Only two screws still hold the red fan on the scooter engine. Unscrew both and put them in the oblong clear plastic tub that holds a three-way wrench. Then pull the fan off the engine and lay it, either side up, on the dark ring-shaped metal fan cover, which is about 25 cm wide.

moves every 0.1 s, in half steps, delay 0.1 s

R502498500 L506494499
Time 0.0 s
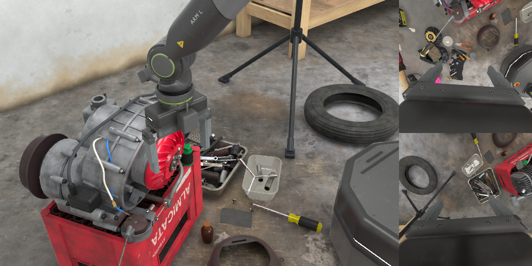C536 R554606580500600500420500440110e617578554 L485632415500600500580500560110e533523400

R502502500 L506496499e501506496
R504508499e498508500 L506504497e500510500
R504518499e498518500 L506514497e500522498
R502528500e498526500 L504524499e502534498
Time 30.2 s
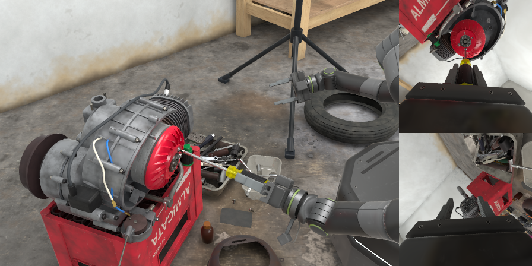C536 R558702593403522492523577440058e662676547 L517673446419495559457437436033e593627370

L486506514522506468500
R502500502 L488506516524508470500
L490504514526508470500
L491502509533508463500
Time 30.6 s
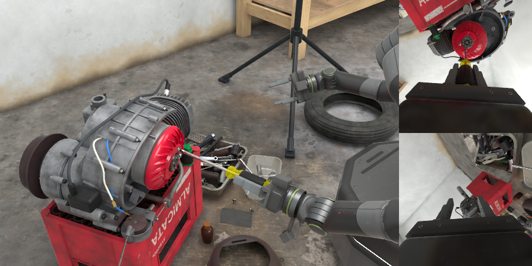C536 R558702593403522492523577440058e662676547 L516673446419496558448458425033e593627370

R500500500 L495498505540510458500
L498496500537508462500
L500496498530508469500
L502498500517508479500
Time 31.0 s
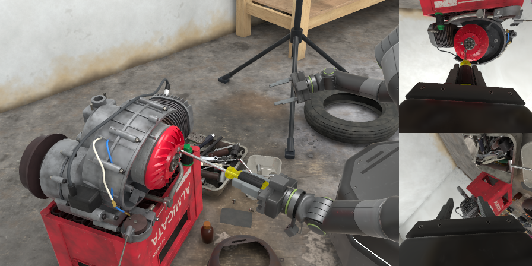C536 R558703593403523492523577440058e662677547 L516673445419498559442492419031e591624369

hold
L502500502
hold
L503502504
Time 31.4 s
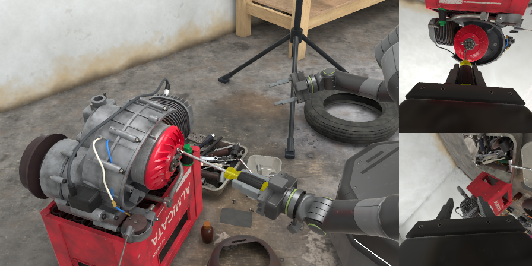C536 R558703593403523492523577440058e662677547 L515672445419498559441501419031e590623369

L499504504503508493500
L492506503505510495500
L488508504506510497500
L485506506506510499500
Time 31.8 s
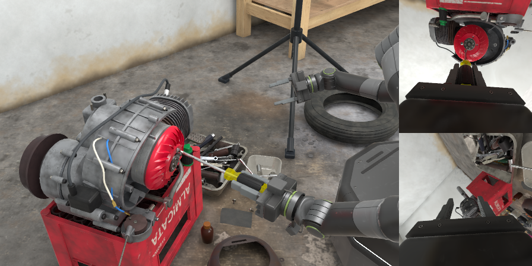C536 R558702593403523492523577440058e662677547 L515673444420497560440503420031e590624369

L483506509506508499500
L480504513508508497500
L480500515509506495500
R500500500 L480496517511506490500
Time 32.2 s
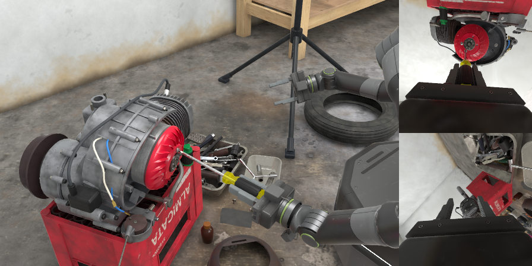C536 R558702593403523492523577440058e662677547 L514675442423493563437503423031e590626370

L481496519512504488500
L481496521516504485500
L481494521521504481500
L481494521523504478500
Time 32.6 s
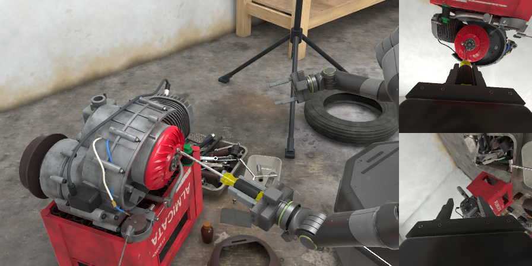C536 R558702593403523492523577440058e662677547 L513675442423492564436512424031e589627370

L481494521525506476500
L481494521527506476500
L483494521527504476500
L483494521527504476500
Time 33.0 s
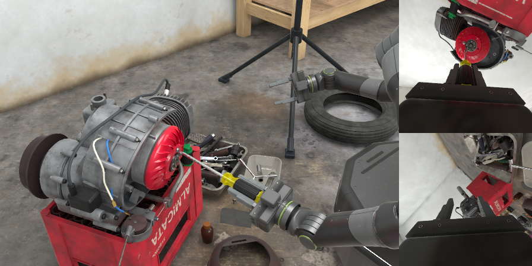C536 R558702593403523492523577440058e662676547 L513675442424493564437534430031e589626370

L481496521525504478500
L481496521525506478500
L481494521525506478500
L483494521523504478500
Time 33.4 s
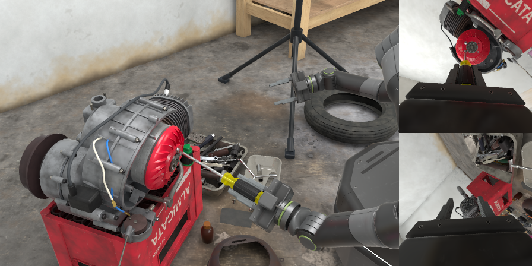C536 R558702593403523492523577440058e662677547 L513675442424492565443557440031e589626370

L483494521523504478500
L481494521525504478500
L481494521525506478500
L483494521525504478500
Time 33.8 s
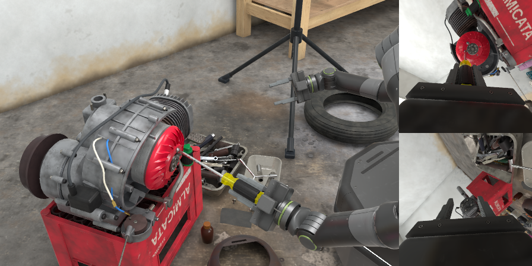C536 R558702593403522492523577440058e662677547 L513675442424492565452575454031e589626370

L484494516523504478500
L486494512521504481500
L489496508516504485500
L492494503511502490500
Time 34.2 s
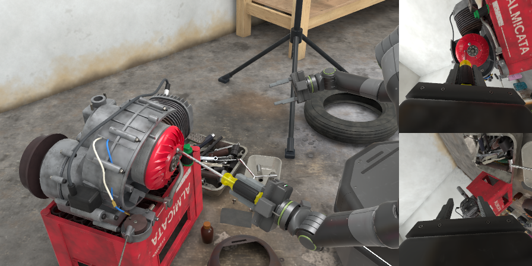C536 R558702593403523492523577440058e662677547 L513674442425492565464588469031e589626370

L494494503505502493500
L494496503
L494498503502500500500
hold
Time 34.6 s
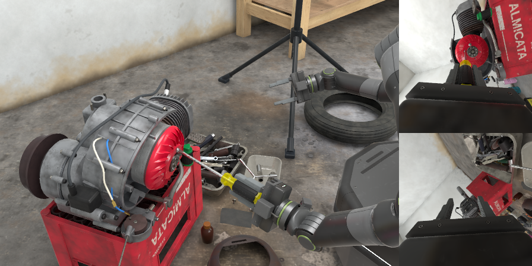C536 R558703593403523492523577440058e662676547 L513674442425493566468591474031e588624370

L497496505
hold
L502498500
R502498502 L507498495
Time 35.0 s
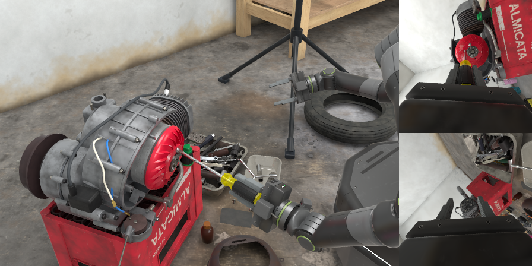C536 R558703592403523492523577440058e662677547 L513674442425493566468591474031e588624369

L514498488
L518500487502498500500
L519512505513496494500
L516522524527492488500
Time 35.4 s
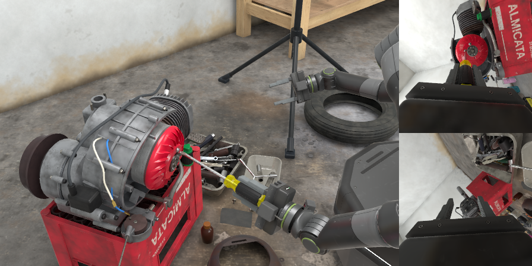C536 R558702593403523492523577440058e662677547 L516674440425492565468591474031e590624369

L515526532532490487500
L515524532532490487500
L515522534532492485500
L515520536532492485500
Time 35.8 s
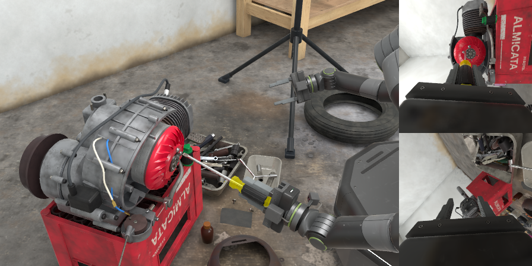C536 R558703593403523492523577440058e662677547 L519680446419486557478597494031e602640375

L515518536532490487500
L515518536532490487500
L515516536532490487500
L513512534530492487500
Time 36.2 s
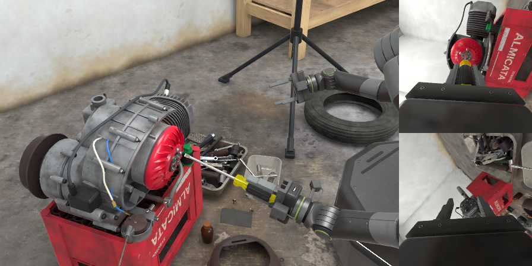C536 R558703593403523492523577440058e662677547 L522685454414482547489598518031e612653386

L503506522519496491500
L495500509
L494496503
L496496503
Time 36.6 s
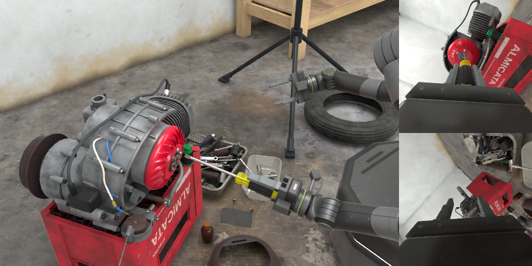C536 R558703593403523492523577440058e662677547 L523687459411481541494595531031e616660392

hold
hold
hold
L500496498
hold
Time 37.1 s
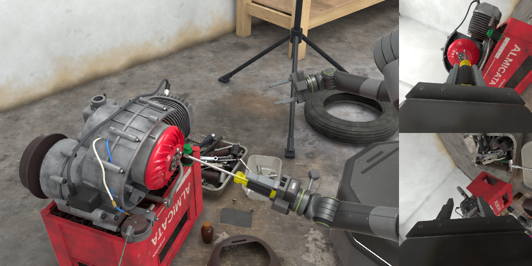C536 R558702593403523492523577440058e662677547 L522687459411481541494595531031e616660392

L498496498
hold
L498496500
L498496502
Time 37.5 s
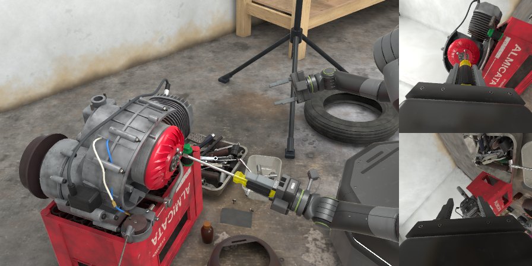C536 R558702593403523492523577440058e662677547 L522686459411481541494595531031e615659392

L498496502
L498498500
L496498501
L496496503
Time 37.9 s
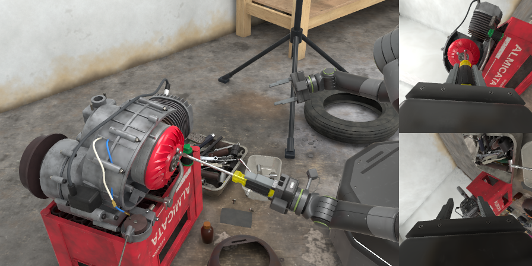C536 R558702593403523492523577440058e662677547 L521686459411481541494595531031e614659392

L502498500
L502498500
hold
hold
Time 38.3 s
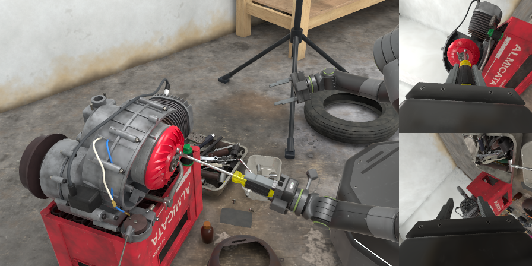C536 R558703593403523492523577440058e662677547 L521686459411481541494595531031e614660392

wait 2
L500498502500498502500
L501498504
L501498504
hold
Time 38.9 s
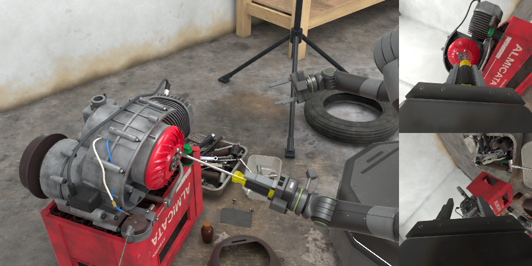C536 R558703593403523492523577440058e662677547 L521686460410481540493595531031e614660393

L500500502
hold
L500500502
L500500502
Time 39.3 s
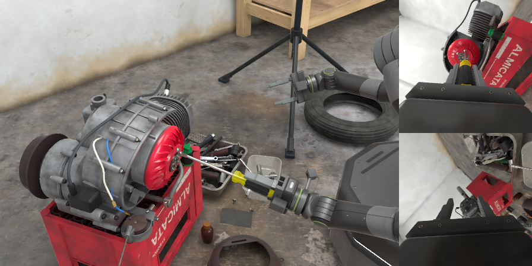C536 R558703593403523492523577440058e662677547 L521687460410480540493595531031e615661393

L501500504
hold
L500500500
L498498498
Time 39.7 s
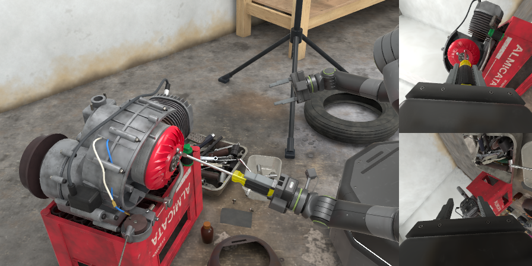C536 R558702593403523492523577440058e662677547 L521687461410480539492595532031e615661394

L498496498
L498494500
L498494500
hold
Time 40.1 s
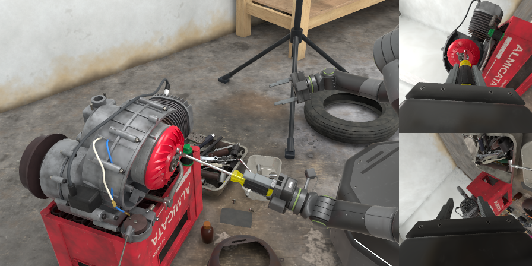C536 R558703593403523492523577440058e662677547 L520686460410480540493595531031e614661393

L498496500
hold
hold
L496490501501502496500
L496482501502502490500
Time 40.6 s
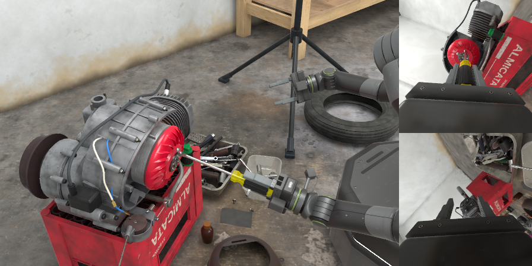C536 R558702593403523492523577440058e662677547 L520686460411481540493595531031e614660393

L494474501502502484500
L492466499497502480500
L490462501497502478500
L488462504497502480500
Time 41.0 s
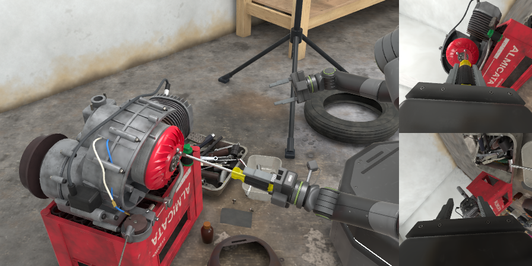C536 R558702593403522492523577440058e662677547 L521681459410492542505595530031e613654386

L487466506497502482500
L483470509501502482500
L481478511504502483500
L480486513506502485500
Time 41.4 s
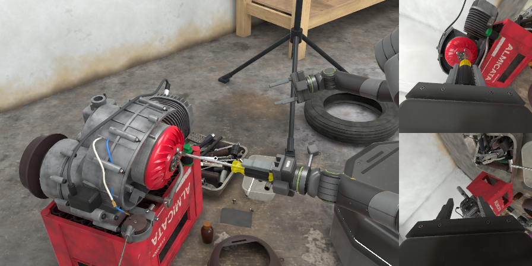C536 R558702593403522492523577440058e662677547 L520675458410506542519595525031e606644378

L480492515510500488500
L478498517514500488500
L476498518518500487500
L476498518522500485500
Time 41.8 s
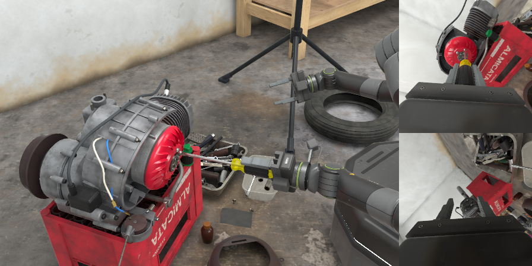C536 R558702593403522492523577440058e662677547 L520673458410509542523593529031e604642376

L476498518526498482500
L478500517530498481500
L476502516534500481500
L476502514536500481500
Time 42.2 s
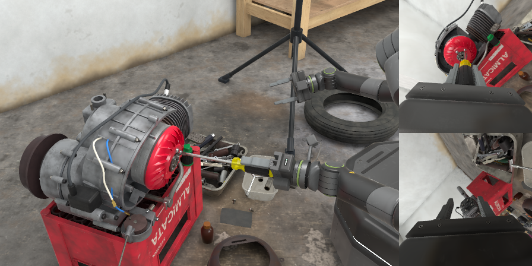C536 R558702593403522492522577440058e662676547 L520673458410510542529586543031e604642377

L476502514536498481500
L476504516534498481500
L476504516534498483500
L476504516534498483500
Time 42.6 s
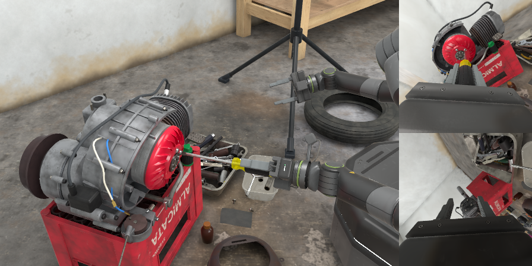C536 R558702593403522492522577440058e662676547 L520673458410510542536570561031e604642376

L476502514532498483500
L476502514532498483500
L476502514530498483500
L476502514530498483500
